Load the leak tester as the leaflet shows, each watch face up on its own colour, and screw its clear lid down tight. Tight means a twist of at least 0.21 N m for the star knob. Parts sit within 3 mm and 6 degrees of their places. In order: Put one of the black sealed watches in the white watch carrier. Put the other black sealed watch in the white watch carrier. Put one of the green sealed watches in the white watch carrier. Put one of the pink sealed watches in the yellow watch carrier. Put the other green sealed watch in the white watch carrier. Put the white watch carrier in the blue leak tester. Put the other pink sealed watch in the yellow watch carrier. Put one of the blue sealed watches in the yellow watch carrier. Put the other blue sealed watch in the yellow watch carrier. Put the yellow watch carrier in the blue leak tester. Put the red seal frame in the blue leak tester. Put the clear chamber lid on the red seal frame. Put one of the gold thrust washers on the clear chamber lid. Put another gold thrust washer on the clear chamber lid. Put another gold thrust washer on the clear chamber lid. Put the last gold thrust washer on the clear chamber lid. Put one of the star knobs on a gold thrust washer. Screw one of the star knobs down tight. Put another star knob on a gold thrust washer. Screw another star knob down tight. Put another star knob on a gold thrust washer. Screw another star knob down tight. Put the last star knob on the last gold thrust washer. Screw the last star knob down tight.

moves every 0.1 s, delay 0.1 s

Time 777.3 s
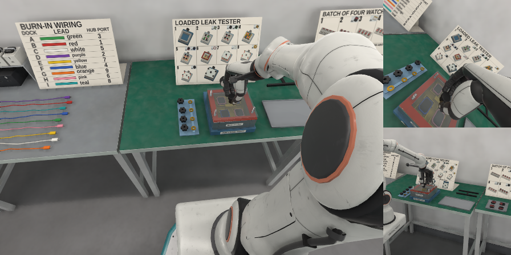C553 R545635391499600502471498596028t521540676i530589679m505589678r483583673l460586655e540529267 E494554

Rt500489500i500513499m500513499r500519500l500512500
Rt500493500i499510499l501513500
Rm500505500l501511500
Rl500507500
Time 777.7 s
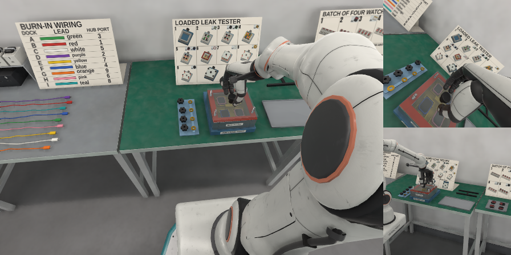C553 R545635391499600502471498596049t521531676i530601678m505601677r482600673l461599655e540529267 E494554

hold
hold
hold
R501497500
R501489500
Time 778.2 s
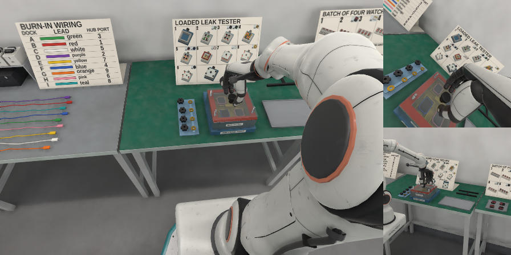C553 R545635391499600502471498596050t521531676i529602678m505602678r482603673l461605655e540529267 E494554

R500482499
R496480497
R495483497
R496490498
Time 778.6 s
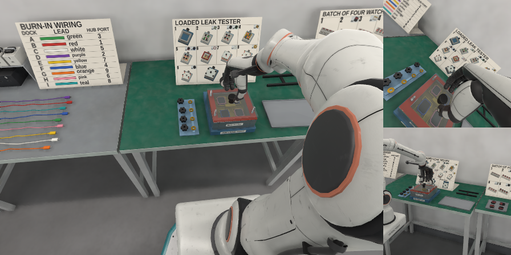C553 R545629390499600502471497596050t521531676i529602678m505602678r482603673l461605655e539529264 E494554

hold
hold
hold
Rt500498501i500504502m500498499
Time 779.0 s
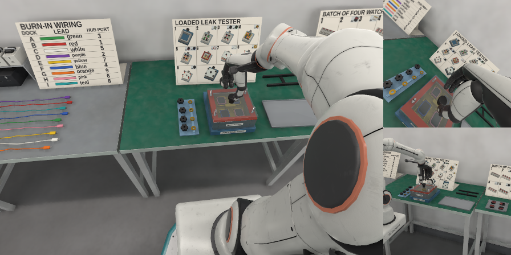C553 R544627390499600502471498596050t521531676i529602678m505602678r482603673l461605655e539529263 E494554

Rt500486502i498517503m501482488r500489495l501496499
Rt500472502i495530502m502465464r502463473l505474491
Rt501467500i493532498m502468446r503455444l509456469
Rt500470497i494527495m502481451r502471436l508457440
Rt500480496m501493471r502493455l505481444
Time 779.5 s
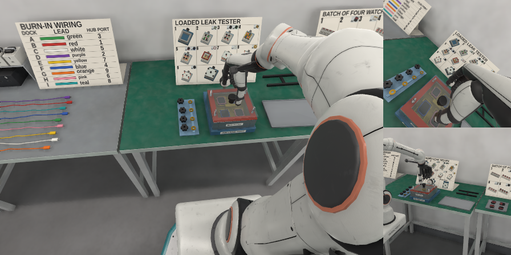C553 R544627390499600502471498596075t521504679i525633680m507567639r484564641l465575643e539529263 E494554

Rm501497489r501501480l501496470
Rt500496499m501500492r500501495
Ri500501500r500500497l500500497
Rl500500497
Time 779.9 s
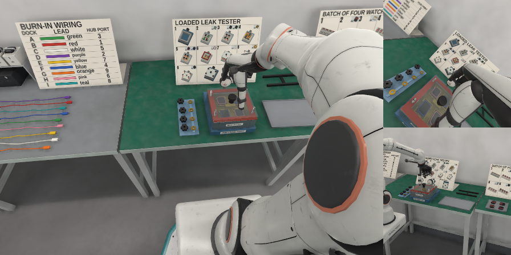C553 R544627390499600502471498596099t521484675i521648676m509561609r486557596l470555589e539529263 E494554

Rl500500497
Rt500501501i500498501l500501498
R496496498t500507502i500494502l500501498
R491492495500499500500t500512502i500489502
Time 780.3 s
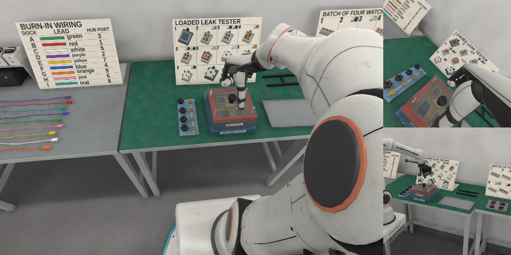C553 R544627390499600502471498596099t521485675i521648676m509562606r486557594l470555586e539529263 E494554

R481492489500497500500t500515501i500489501
R471497485500495500500t500511500i500488500
R461504480499494500500t500508499i500490499
R454512477499493500500t500510500i500489500
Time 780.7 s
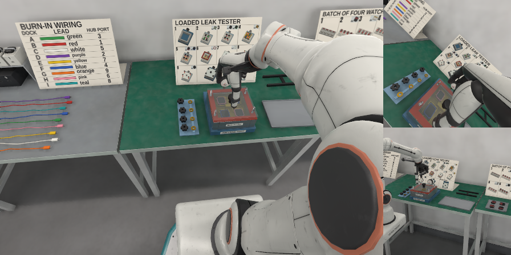C553 R535625386499600502467497594076t521501677i521634678m509562606r486557594l470556585e538530257 E494554

R452525476499493500500t500512500i500488500
R455537477500493501500t500512500i500487500
R463545481500494501500t500510500i500488496
R473548486500496501500t500508496i500488486
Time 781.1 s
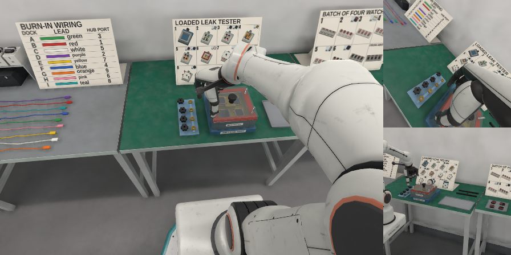C553 R515635376500600501457499590055t521514677i521618678m509562606r486557594l470556585e541531253 E494554

R484544491500498502500t500509490i502488479
R492538495500499502500t501510482i502490484
R497527498t501506487i502490493
R499518499t500503491i501490499
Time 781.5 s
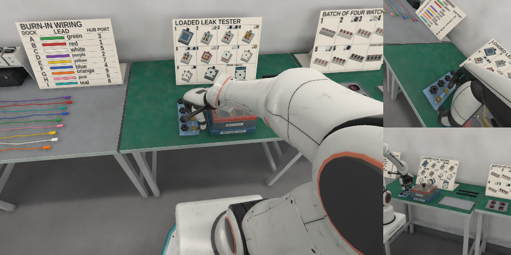C553 R507654372500600501453499589033t522527666i523600657m509562606r486557594l470556585e541529262 E494554

R501509500t501507494i500495500
Rt502511496i501495500
Rt502510498
Rt501507499
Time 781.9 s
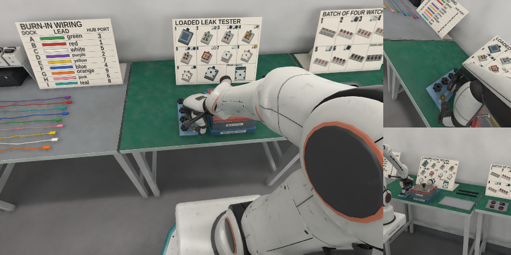C553 R507659372499600501454499589020t523536655i524592657m509562606r486557594l470556585e540529266 E494554

Rt500502500i500499500
Rt500501500
Rt500502500
Rt500500499i500498499m500500499
Rt500500499i500499500m499500500
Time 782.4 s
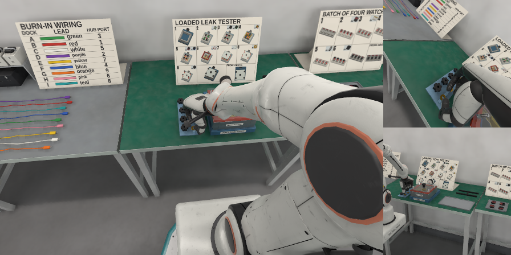C553 R507659372499600501454499589011t524543654i525588656m509562605r486557594l470556585e540529266 E494554

Rt500501500
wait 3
R499505500
R498510500
R499512500
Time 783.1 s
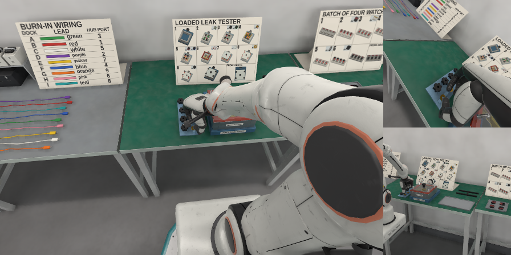C553 R506660372499600501454499589010t524544655i525589657m508561605r486557594l470556585e540529267 E494554

R500509500
R500506500
R500504499
hold
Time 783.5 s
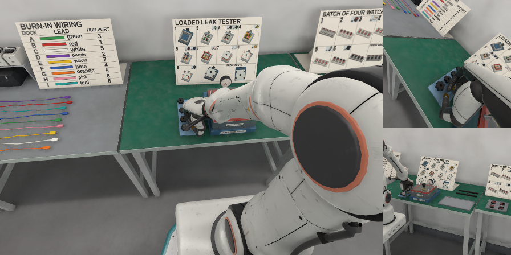C553 R506665372499600501454499589010t524544655i525589657m508561605r486557594l470556585e539529271 E494554

R500500500
hold
hold
Rt500502500i500497500
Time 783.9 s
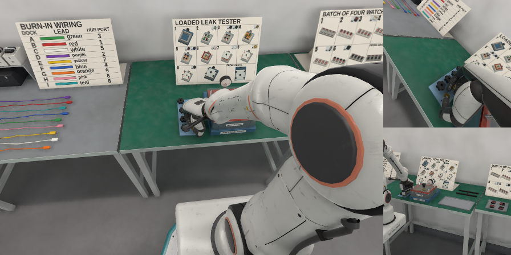C553 R506665372499600501454499589010t524544655i525589657m508561605r486557594l470556585e539529271 E494554

Rt500505500i500495500
Ri500495500
Rt500504500i500494500
Rt500503500i501494500m500501500
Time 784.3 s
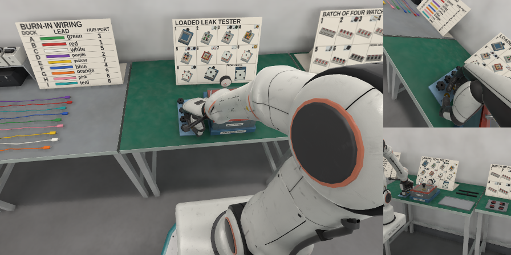C553 R506665372499600501454499589003t524548655i525585657m508561605r486557594l470556585e539529271 E494554

Rt500503500i501494499
Rt500500499i500497498
Rt501504497i501495496m500500497r500501497l501500497
Rt501507495i501493495m501500495r500500496
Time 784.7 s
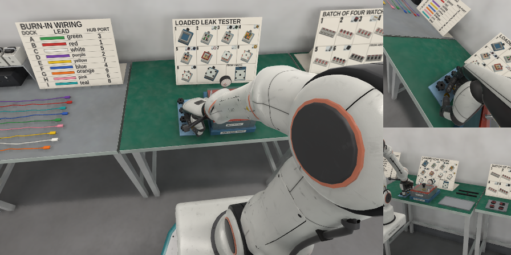C553 R506665372499600501454499589003t524548655i526582657m508562605r486557594l470556584e539529271 E494554

Rt501508496r500500496l501501496
Rt501509496i501492497m500500495r500500496l501501496
Rm500500496r500500496
Rm500500496r500501496l500501497
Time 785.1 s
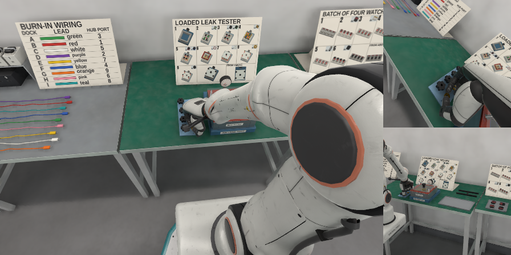C553 R506665372499600501454499589003t524548655i525582657m509562598r486557588l470557579e539529271 E494554

Rm500500496r499501496l500501497
Rm500500496r499501496l500501497
R501498500m500500496r500501496l500501497
R501492500m500501496r500501497l500501497
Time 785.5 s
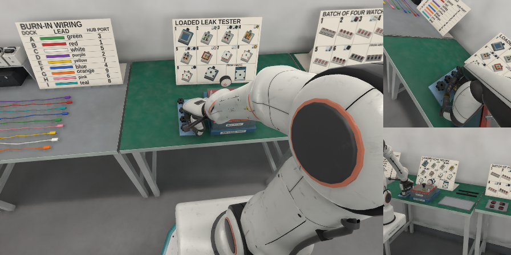C553 R506665372499600501454499589003t524548655i525582658m509562593r486558583l470558575e539529271 E494554

R501485500
R502475502m500502498r499502498l500501498
R504468506
R509462513
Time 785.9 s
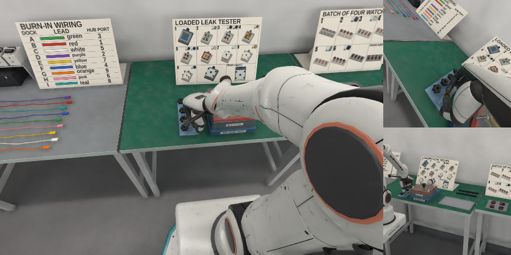C553 R506657373499600502454498589004t524548655i525582658m509564589r486559580l469559572e540529266 E494554

R515459522
R521461532
R525467540
R526478542
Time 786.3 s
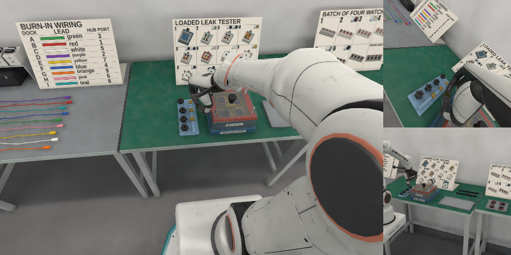C553 R513640384499600502454498589004t525548655i525582658m509564589r486560580l469560572e540529263 E494554

R525488541
R521496534
R517501527
R511505516
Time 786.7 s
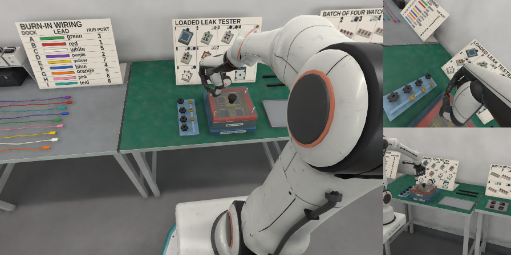C554 R523635400499600500453499588004t524548655i525582658m509564589r486560580l469560572e540530277 E494554

R506507508
R501505502
R500501499
hold
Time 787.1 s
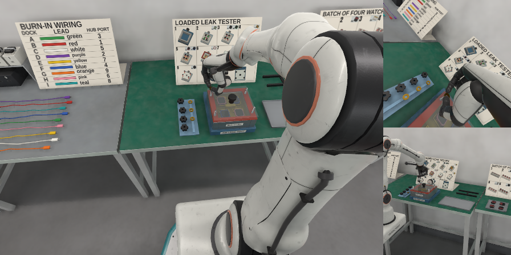C553 R525638404499600501454499589004t525548655i525582658m509564589r486560580l469560572e541531283 E494554

hold
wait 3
R500500499
R499502498
R499503497
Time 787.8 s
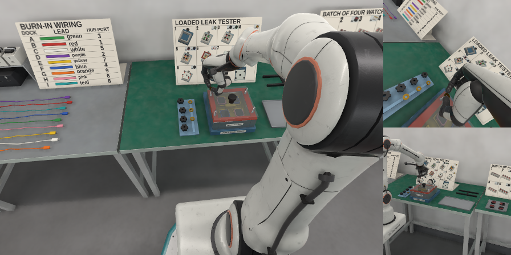C553 R525638403499600501454499589004t525548655i525582658m509564589r486560580l469560572e540531282 E494554

hold
R500500500
R500500501
R500501500
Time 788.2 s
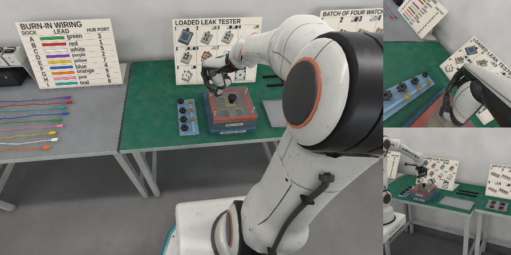C553 R525639403499600501454499589004t525548655i525582658m509564589r486560580l469560572e540531282 E494554

R500501500
R501501500
R501501499
R500502498
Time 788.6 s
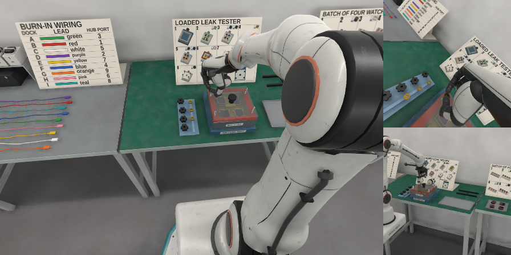C553 R525640403499600501454499589004t525548655i525582658m509564589r486560580l469560572e540531283 E494554

R500503499
R500504499
R500505499
R500505499
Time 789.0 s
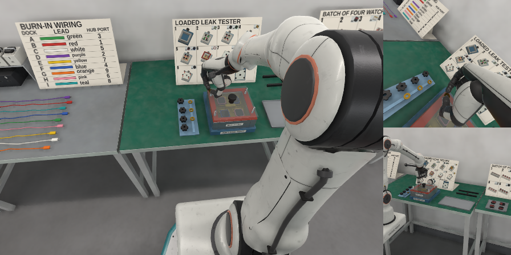C553 R525641403499600501454499589004t524548655i525582658m509564589r486560580l469560572e540531283 E494554

R500506499
R500505499
R500503499
hold
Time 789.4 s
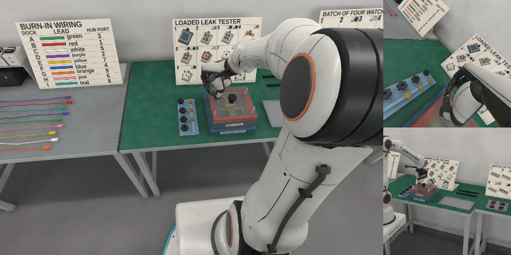C553 R525644403499600501454499589004t524548655i525582658m509564589r486560580l469560572e541531285 E494554

hold
Rt501505498i501495497
Rt500501500i500499500
Rt500499500i500501500
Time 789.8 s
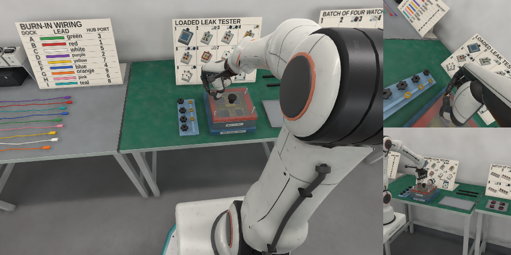C553 R525644403499600501454499589004t524548655i525582657m509564589r486560580l469560572e541531285 E494554

Rt500498500i500502500
Rt500497500i500503500
Rt500496500i499503500
Ri499504500
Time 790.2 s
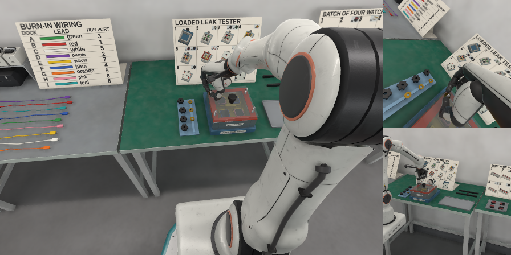C553 R525644403499600501454499589008t524545655i525584657m509564589r486560580l469560572e541531285 E494554

Rt500499500
hold
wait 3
R501496499i500502500m500499504r500499502l500499502
R501488499t500501500i500501500m500499508r501496505l501496504
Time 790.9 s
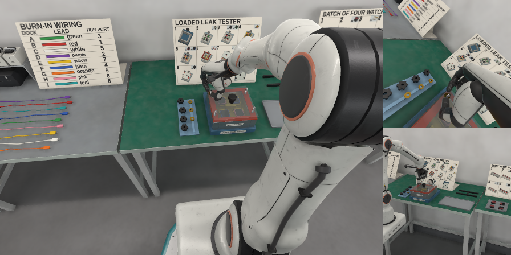C553 R525644403499600501454499589011t524544655i525588657m509564589r486560580l469560572e541531285 E494554

R496483496i500500499m500499508r500498508l500498506
R488484488m499500509r500499506l501497505
R478492478m499499507r500500504l501499507
R468504469m500498505r500500503l501499506
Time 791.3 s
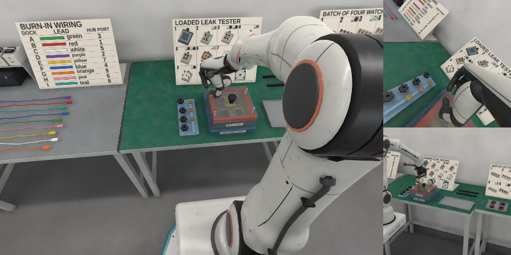C554 R522639401499600501454498589010t524544655i525589657m509563599r486557587l469556578e540530280 E494554

R465518467m500500503r500500503
R470530471m500500503r500500503
R478536478r500500503
R487534487
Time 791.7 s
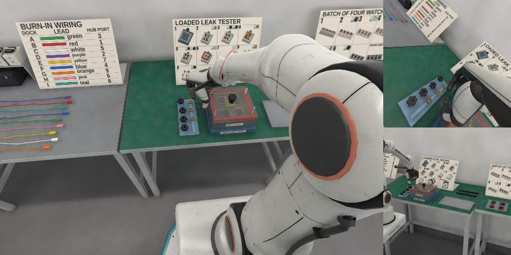C553 R509646388500600502454499589009t524545655i525589657m509562604r486557591l469555584e539529272 E494554

R494528494r500500502
R499520498
R500511499
R500503499
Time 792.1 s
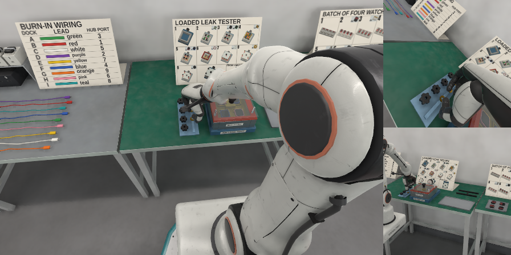C553 R505658385500600501454499589009t524545655i525589657m509561605r486557594l470555584e538530277 E494554

hold
hold
hold
hold
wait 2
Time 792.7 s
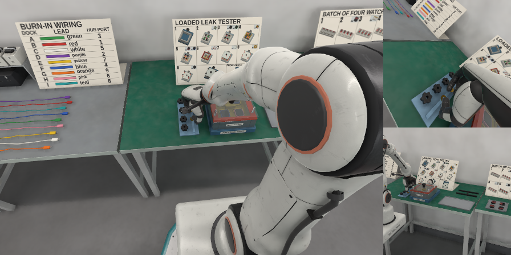C553 R505659384499600501454499589009t524545655i525589657m509561605r486557594l470555584e538530278 E494554

R501505500
R501510501
R501511501
R501509500
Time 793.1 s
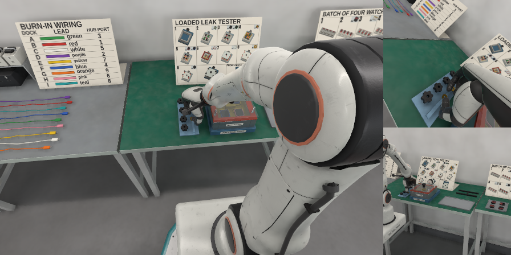C553 R505662385499600501454499589009t524545655i525589657m509561605r486557594l470555584e538530280 E494554

R501507499501500500500
R501504499
hold
hold
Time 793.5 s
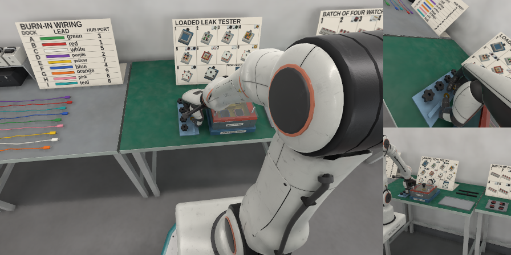C553 R505665385499600501454499589009t524545655i525589657m509561605r486557594l470555584e537531282 E494554

hold
Rt500505500i501495500
hold
Ri501495500
Rt500503500i500495500
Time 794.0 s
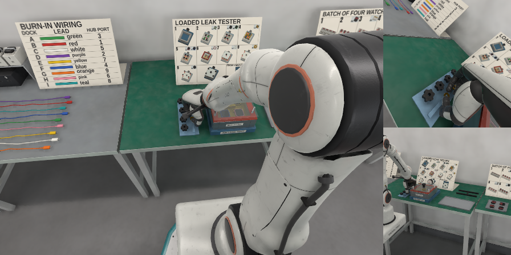C553 R505665385499600501454498589003t524549655i526585657m509561605r486557594l470555584e537531282 E494554

Ri500495500
Rt500499499i500498499
Rt501503497i501496496m500501497r500501497l501500498
Rt501506496i501494495m500499495r500500496l501501496
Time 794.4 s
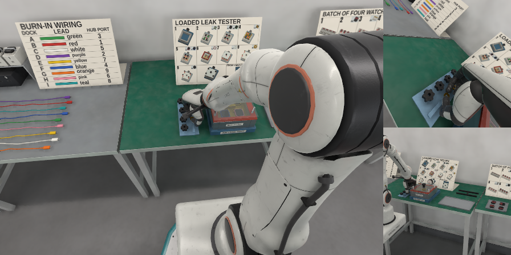C553 R505665385499600502454498589003t524548655i526583657m509561605r486557594l470555584e537531282 E494554

Rm500500495r500500496
Rt500508497i501493498m500500495r500500496l501501496
Rm500500495r500500496l501501497
Ri501493497m500500496r500500496l501501497
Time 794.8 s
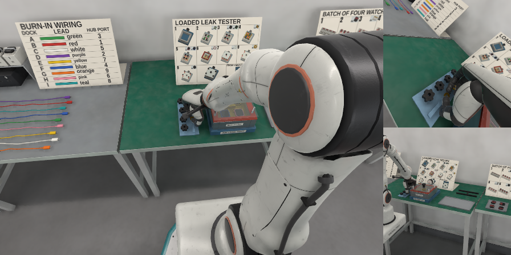C553 R505665385499600502454498589003t524548655i526583657m509562598r486557588l470557579e537531282 E494554

Rm500500496r500501496l500501497
R500495500m500500496r499501496l500501497
R501488500m500500496r499501496l500501497
R503479499m500501497r499501497l500501497
